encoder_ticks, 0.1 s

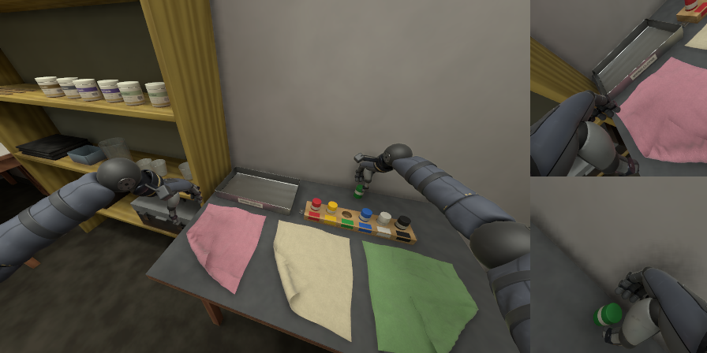R joints 78 36 -69 49 -115 58 -165, 756 -351 71, 0 0 -100, 100 -3 0, 54, tips 15 12 125, 21 81 125, 4 81 125, -13 82 122, -27 84 110. L joints 49 66 -38 118 69 -73 21, 511 283 123, 1 0 -100, -93 38 -1, 79, tips 15 1 125, 21 -94 126, 4 -94 125, -12 -95 122, -28 -95 107. Torso joints 605. Base. Camera 137 7 533, 81 6 -58, 8 -100 0
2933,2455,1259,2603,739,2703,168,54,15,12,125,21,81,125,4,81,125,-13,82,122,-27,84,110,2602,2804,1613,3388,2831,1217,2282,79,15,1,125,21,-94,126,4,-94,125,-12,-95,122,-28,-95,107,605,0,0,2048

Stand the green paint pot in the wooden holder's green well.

2910,2450,1255,2593,737,2673,166,32,15,24,125,21,69,125,4,69,125,-13,69,122,-27,73,110,2602,2805,1613,3388,2832,1217,2282,79,15,0,124,21,-94,126,4,-94,125,-12,-95,122,-28,-96,107,605,0,0,2048
